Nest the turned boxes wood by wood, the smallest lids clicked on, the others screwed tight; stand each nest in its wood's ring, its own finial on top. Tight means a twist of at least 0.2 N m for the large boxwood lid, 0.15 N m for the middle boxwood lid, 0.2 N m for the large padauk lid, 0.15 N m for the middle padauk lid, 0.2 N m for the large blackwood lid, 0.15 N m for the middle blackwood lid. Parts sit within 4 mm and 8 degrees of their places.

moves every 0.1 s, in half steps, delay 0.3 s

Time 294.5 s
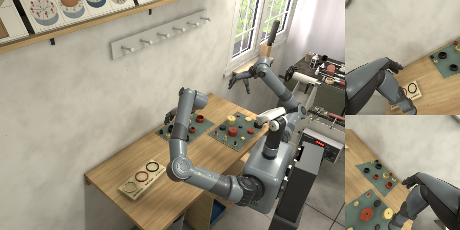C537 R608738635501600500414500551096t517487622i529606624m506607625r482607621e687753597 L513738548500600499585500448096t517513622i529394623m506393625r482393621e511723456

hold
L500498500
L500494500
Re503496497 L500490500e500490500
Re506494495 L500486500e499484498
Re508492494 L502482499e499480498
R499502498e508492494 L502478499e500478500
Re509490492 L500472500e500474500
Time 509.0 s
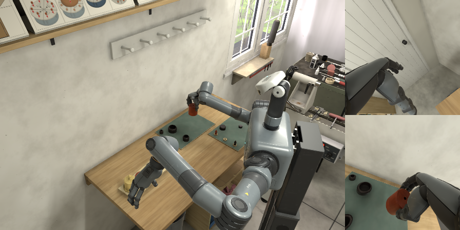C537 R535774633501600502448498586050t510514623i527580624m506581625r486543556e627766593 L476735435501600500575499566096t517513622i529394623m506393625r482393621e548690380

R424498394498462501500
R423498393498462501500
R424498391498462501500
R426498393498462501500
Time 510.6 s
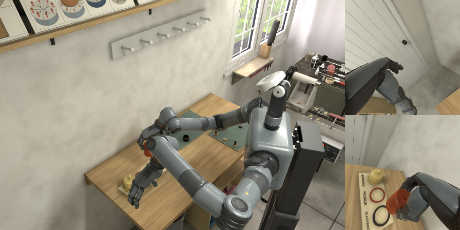C537 R472774542501600501400501491050t510514623i527580624m506581625r486543556e571760579 L476735435501600500575499566096t517513622i529394623m506393625r482393621e548690380

R496566495498480504500
R500540503498488504500
R501518502t508538490
hold
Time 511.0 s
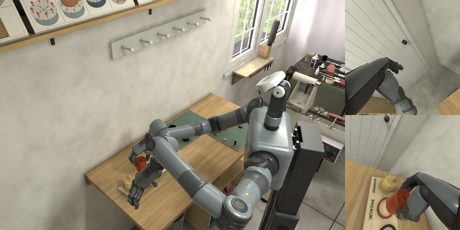C537 R464791530501600501407501464050t510514623i527580624m506581625r486543556e566760573 L476735435501600500575499566096t517513622i529394623m506393625r482393621e548690380

hold
hold
hold
R500518500
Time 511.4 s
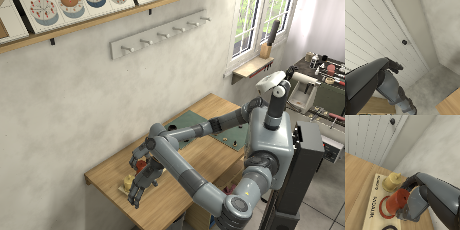C537 R464795530499600501408500461050t510513623i527580624m506581625r486543556e567761573 L476735435501600500575499566096t517513622i529394623m506393625r482393621e548690380

R499534498500500497500
R499532498
R500522500
R503518500
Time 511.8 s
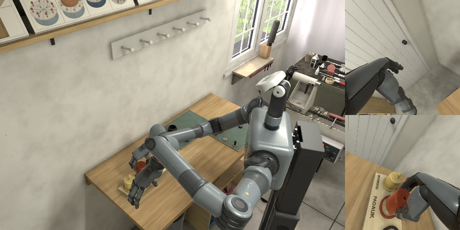C537 R464798530500600501408500461050t511513623i527580624m506581625r486543556e567761573 L476735435501600500575499566096t517513622i529394623m506393625r482393621e548690380

R503514500
R500510500
R500508500
R500504500t505538490i499481497
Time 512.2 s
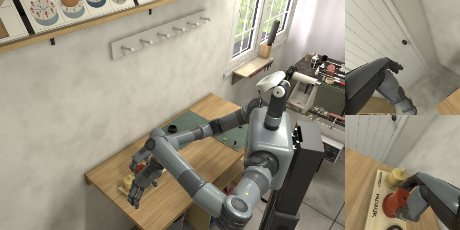C537 R464803530501600501408501461050t511513623i527580624m506581625r486543556e568762572 L476735435501600500575499566096t517513622i529394623m506393625r482393621e548690380

hold
hold
R500502500t503520497i499490499m500490498
Rt501500500i500499500m500499500
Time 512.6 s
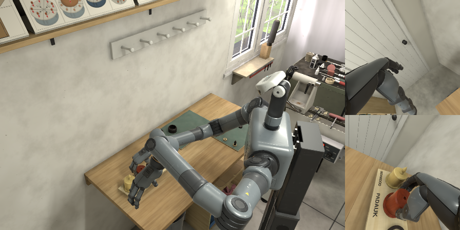C537 R464804530500600501408501461050t510514623i527580625m506581625r486543556e568763571 L476735435501600500575499566096t517513622i529394623m506393625r482393621e548690380

Rt501499500i500501500m500501500
Rt500499500i500502500m500501500
R500502500t500499500i500502500m500502500
Rt500499500i500503500m500503500
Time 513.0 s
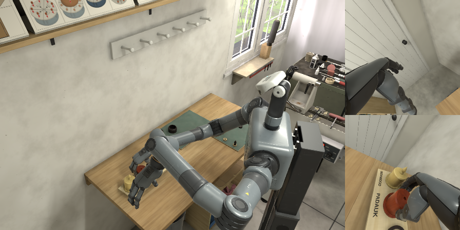C537 R464804530500600501408500461053t510511623i527580625m506582625r486543556e568763571 L476735435501600500575499566096t517513622i529394623m506393625r482393621e548690380

Rt503492500i501508500m500508500r500498504
Rt505492500r500497506
Rt505495501i500504500m500503500r500498507
Rt503500501r500499506
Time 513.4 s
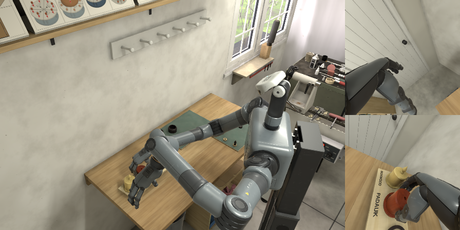C537 R464805530500600501408501461059t510509623i527584625m506585625r486543556e568763571 L476735435501600500575499566096t517513622i529394623m506393625r482393621e548690380

Rm500499500r500500504
hold
Rt501501500r500500501
Rr500500501
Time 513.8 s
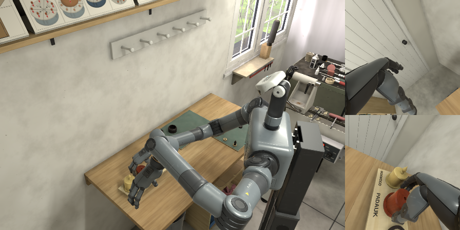C537 R464805530500600501408501461070t516503624i527589625m506590625r487540565e568763571 L476735435501600500575499566096t517513622i529394623m506393625r482393621e548690380

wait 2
R501486502
R502460506
R513446528500498500500
R533448569500496500500e528490560
R550464599500494500500
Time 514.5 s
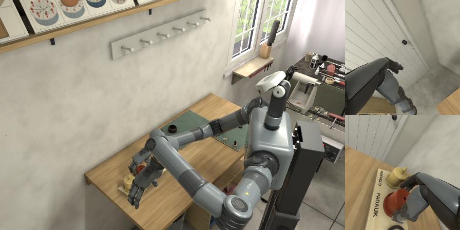C537 R464802530500600501408501461068t517505624i527589625m506590625r487540567e568762572 L476735435501600500575499566096t517513622i529394623m506393625r482393621e548690380

R558484613500494500500
R564496613499492498500
R569500609499492498500
R573502606499494498500
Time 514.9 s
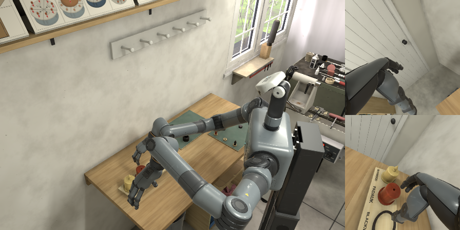C537 R471793546499600501409500458068t517505624i527589625m506590625r487540567e578761586 L476735435501600500575499566096t517513622i529394623m506393625r482393621e548690380

R578502602500494497500
R584502599502492499500
R588502596500492500500
R593502592499494498500
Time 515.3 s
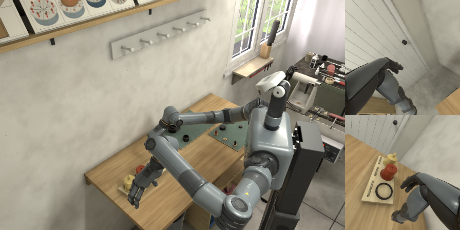C537 R485792566500600500411500454068t517505624i527589625m506590625r487540567e591760596 L476735435501600500575499566096t517513622i529394623m506393625r482393621e548690380

R598502588500494497500
R603502581500494497500
R606502576499494498500
R609502571499494498500
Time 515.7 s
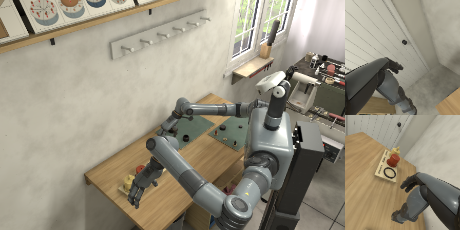C537 R504792587499600501414500449068t517505624i527589625m506590625r487540567e611755605 L476735435501600500575499566096t517513622i529394623m506393625r482393621e548690380

R613502565500492497500e591480485
R616502560500492497500
R618504553500494497500
R620502549500494497500
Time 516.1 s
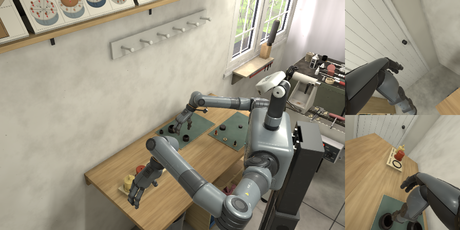C537 R526792604500600501417500445068t517505624i527589625m506590625r487540567e633748607 L476735435501600500575499566096t517513622i529394623m506393625r482393621e548690380

R623502544499494498500
R624510538499494498500
R623522534500494497500
R600534524500494497500
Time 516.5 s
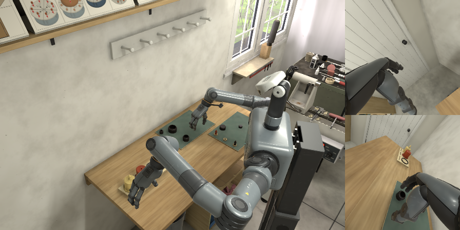C537 R551792615500600501420501440068t517505624i527589625m506590625r487540567e652745601 L476735435501600500575499566096t517513622i529394623m506393625r482393621e548690380

R560546513500494497500
R525544505
R507526502
R501510502
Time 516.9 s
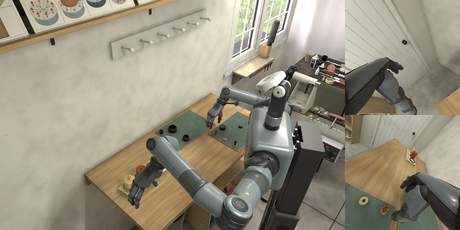C537 R576796622500600501423500436068t517505624i527589625m506590625r487540567e665744590 L476735435501600500575499566096t517513622i529394623m506393625r482393621e548690380

R502502499500500500500
hold
hold
hold
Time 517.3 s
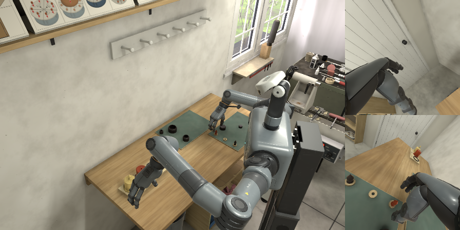C537 R579802623501600501424501435068t517505624i527589625m506590625r487540567e666745589 L476735435501600500575499566096t517513622i529394623m506393625r482393621e548690380

R500512500t500505500i499494500m500495500
R502522499t500511500i499489500m500489500
R502526499t500511500i499488500m500488500
R501526502t500510500i499488500m500488500
